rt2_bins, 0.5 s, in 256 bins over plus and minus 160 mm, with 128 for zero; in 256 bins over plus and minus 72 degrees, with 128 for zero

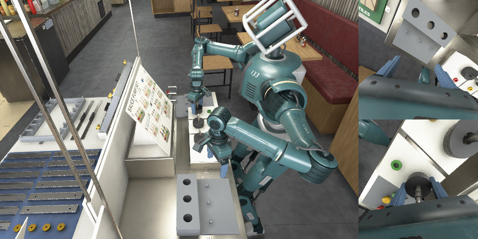R 367 -79 155, 0 0 -100, 59 81 0, 58. L 323 411 251, 0 0 -100, 35 -94 0, 90. Base. Camera 418 992 913, 4 -79 -61, -100 0 -6

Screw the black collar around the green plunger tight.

0 128 128 127 128 128 24 145 128 128 128 128 128 128 46 128 128 128
